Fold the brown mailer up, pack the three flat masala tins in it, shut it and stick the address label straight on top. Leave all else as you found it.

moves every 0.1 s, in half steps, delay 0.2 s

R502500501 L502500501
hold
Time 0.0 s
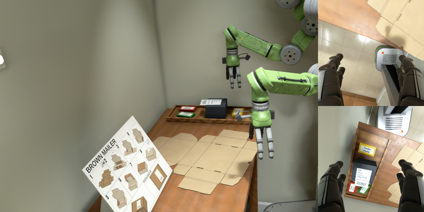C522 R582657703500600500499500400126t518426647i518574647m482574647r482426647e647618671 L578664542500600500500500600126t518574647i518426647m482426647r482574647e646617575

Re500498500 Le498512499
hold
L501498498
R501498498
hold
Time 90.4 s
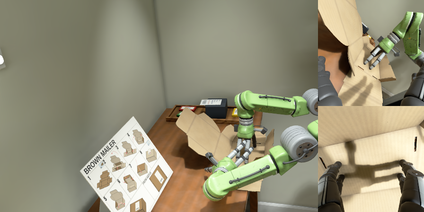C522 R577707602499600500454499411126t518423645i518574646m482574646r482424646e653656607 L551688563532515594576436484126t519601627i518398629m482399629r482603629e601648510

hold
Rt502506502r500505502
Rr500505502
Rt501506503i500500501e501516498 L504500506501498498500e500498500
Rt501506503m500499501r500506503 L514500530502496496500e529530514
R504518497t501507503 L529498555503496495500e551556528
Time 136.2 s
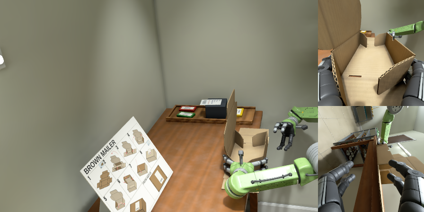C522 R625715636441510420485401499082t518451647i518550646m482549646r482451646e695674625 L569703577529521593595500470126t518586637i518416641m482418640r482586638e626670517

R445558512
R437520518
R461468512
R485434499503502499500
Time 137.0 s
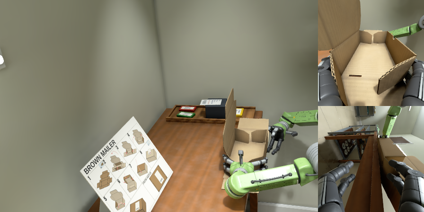C522 R612716637439507421496400494082t518451647i518550646m482547646r482451646e689677631 L569702577529520593595500470126t518586637i518415640m482418640r482586638e626670517

R495474484m500504500 Li500505503
hold
Rm500506500 Li500506503m500511504
Rm500507500
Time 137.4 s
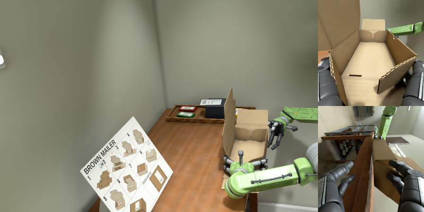C522 R610708632439507421496400495082t518451647i518550646m482545646r482451646e692676625 L569702577529520594596500470126t518587637i518414640m482418640r482586638e626670517

R502492501502496501500t500504500i500495500m500496500r500505500
R504476506505492498500t500510500i500489500m500490500r500511500 Lm500510504
R504462511510488498500t500512500i500487500m500489500r500513500
R505458512510486498500t500510500i500488501r500511501
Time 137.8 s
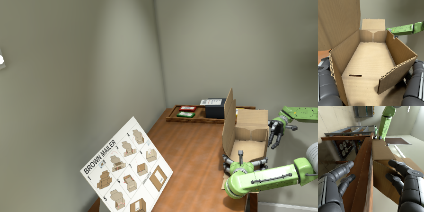C522 R610706633441508419495400493074t518455647i518545646m482539646r482456646e691676626 L569702577529520594595500470126t518587637i518415640m482418640r482587638e625670517

R504456513508486497500t500504500i500495501r500505501
R506456514510486498500i500499500m500501501r500501500
R504462513510486503500t500506499i500493498m500495499r500508498
R499476511512490513500t500512497i500484496m500487497r500516496
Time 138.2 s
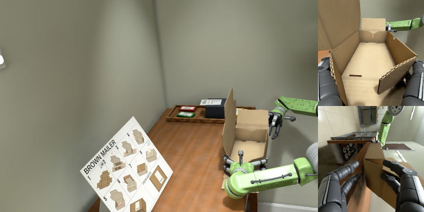C522 R612697636450515415495401485056t518464647i518536647m482530646r482465647e689671629 L569703577529520593595500470126t518587637i518415640m482418640r482587638e625670517

R496488509516492521500t500516497i500478495m500482495r500522495
R496490509517494524500t500497501i500504501m500510502r500495501
R495490511517494524500i500511503m500518504r500488503
R495492511517494524500m500523504
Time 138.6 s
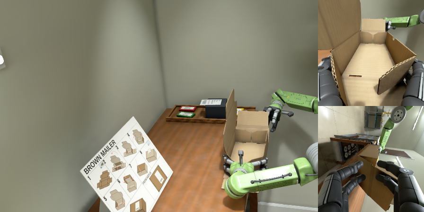C522 R611693639453518414509404475027t518476645i518520643m482517643r482481643e687670632 L569703577529521593595500470126t518586637i518416640m482418640r482587638e626670517

R496492509517494524500m500517502
R496490509517494524500
R481490511513494518500
R453492510508498502500m500503500
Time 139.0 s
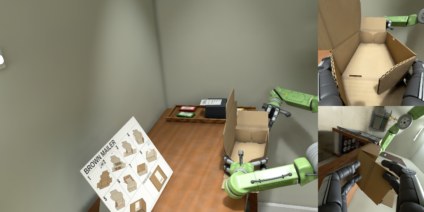C522 R610692641454521414528411463049t518467647i518532647m482539647r482467647e685670634 L569703577529521593595500470126t518586637i518416640m482418640r482587638e626670517

R437494504503500486500m500501500
R454496486498500472500m500498500
R474496467495498466500m500497500
R486496457494498463500m500495500
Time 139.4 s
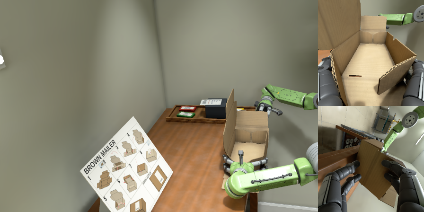C522 R599691641457526413522410462050t518467647i518533647m482541647r482467647e677667639 L569703578529521593596500470126t518586637i518416640m482418640r482587638e626670517

R486494453496500464500m500495499
R486492444496500464500m500495499
R487492446500502469500
R492496462514502480500
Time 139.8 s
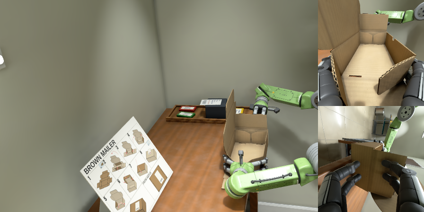C522 R596690631467533412496406466049t518467647i518532646m482535646r482467647e675665635 L569703577529521593596500470126t518586637i518416640m482418640r482587638e626670517

R496498478528502489500i500502501
R499500484534502490500i500504501
R498500486536502491500
R498502486537502494500i500504501 Lr500486507
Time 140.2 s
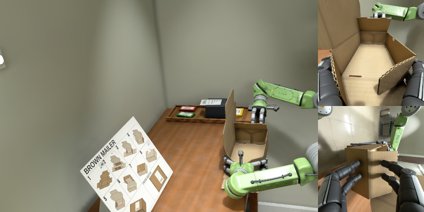C522 R594690626470551419485414451048t518467647i518531646m482533646r482467647e675664631 L569703577529521593595500470126t518586637i518415640m482418640r482587638e625670517

R500504487537502494500i500504501
R499502488537502494500
R499504488537502494500i500502501
R499506488538502492500
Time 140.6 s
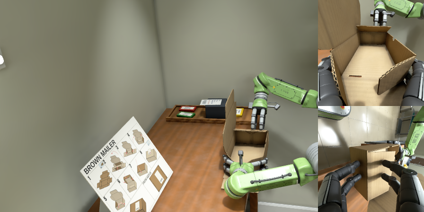C522 R594691623472572436480431431052t518467647i518534646m482533646r482467647e676664626 L569703577530521593595500470126t518586637i518415640m482418640r482587638e625670517

R500506491538502492500i500500501
R500506491537504494500
R500508491537504494500i500498500
R499508493535504493500
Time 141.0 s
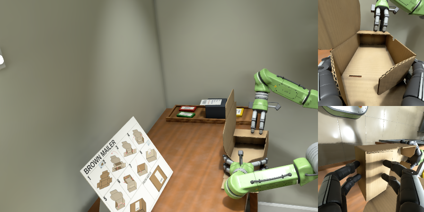C522 R593693622476588459475454415053t518467647i518536647m482533646r482467647e676664621 L569703577530521593595500470126t518586637i518415640m482418640r482587638e625670517

R499510493535504493500i500497500
R499510493537504494500i500497500
R499512493538506492500
R499510493537506494500i500497500
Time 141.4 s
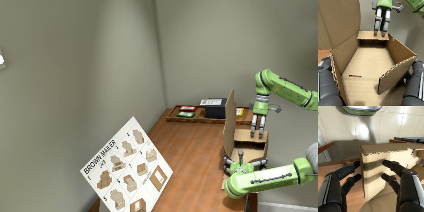C522 R593694621479596481471475408052t518467647i518535647m482533646r482467647e675664617 L569703577529521593595500470126t518586637i518415640m482418640r482587638e625670517

R499508493530504495500
R501504498517502497500
R502502501i500498500
Lm500509504
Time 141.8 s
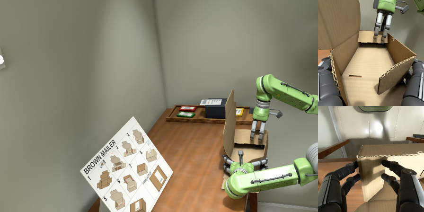C522 R592696620483598506467500406050t518467647i518533647m482533646r482467647e674665612 L569703577529521593595500470126t518586637i518415640m482418640r482587638e626670517

hold
hold
R503508504t500505500i500499500m500496500r500504500
R504516506r500505500
R504520509t500505500m500496500r500505500
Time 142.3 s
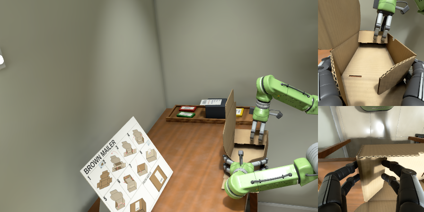C522 R592696620483598506467500406050t518467647i518533647m482533646r482467647e674665612 L569703577529521593595500470126t518586637i518415640m482418640r482587638e626670517

R505520507t500505500m500496500r500505500
R504520506t500505500i500501500m500496500r500505500
R504520506t500505500i500501500m500496500r500505500
R503516508t500505500m500501500r500505500
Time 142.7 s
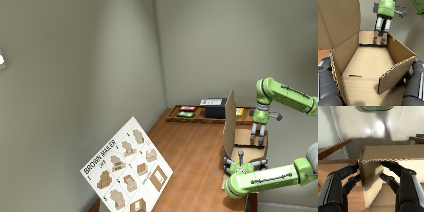C522 R593700622483598506467500406044t518473647i518533647m482529646r482472647e675667612 L569703577529521593595500470126t518586637i518415640m482418640r482587638e626670517

R504516509t500505500r500505500
R504508509t500505500r500505500
R505500507t500505500r500505500 Li500505503
R504498504t500505500m500500501r500505500
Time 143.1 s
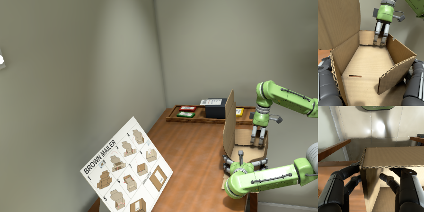C522 R593704623483598506467500406038t518479647i518533647m482529646r482478647e676669613 L569703577529521593595500470126t518586637i518415640m482418640r482587638e626670517

R504496506t500505500r500505500
R504496506t501500500r500505500
R503496504m500499500r500505500
R503496504r500505500
